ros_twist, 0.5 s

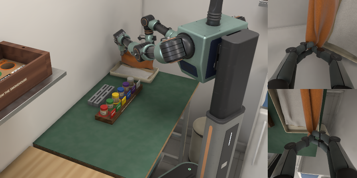R 617 -124 134, -18 -3 -98, 54 -84 -7, 0, tips 0 -4 142, 12 7 145, -12 4 144. L 771 -14 133, 46 -48 -75, -39 65 -66, 0, tips 0 7 142, 12 -4 145, -12 -6 144. Base. Camera -840 1192 1106, 66 -53 -54, -62 -79 2

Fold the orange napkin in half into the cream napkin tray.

right_twist: {linear: {x: 0.004, y: -0.011, z: -0.002}, angular: {x: 0.05, y: -0.19, z: 0.04}}
right_gripper: {position: 0.000}
right_thumb: {thumb_x: 0.000, thumb_y: 0.000, thumb_z: 0.000}
right_index: {index_x: 0.000, index_y: 0.000, index_z: 0.000}
right_middle: {middle_x: 0.000, middle_y: 0.000, middle_z: 0.000}
left_twist: {linear: {x: 0.001, y: -0.005, z: -0.012}, angular: {x: -0.05, y: -0.06, z: -0.01}}
left_gripper: {position: 0.000}
left_thumb: {thumb_x: 0.000, thumb_y: 0.000, thumb_z: 0.000}
left_index: {index_x: 0.000, index_y: 0.000, index_z: 0.000}
left_middle: {middle_x: 0.000, middle_y: 0.000, middle_z: 0.000}
cmd_vel: {linear: {x: 0.000, y: 0.000}, angular: {z: 0.000}}
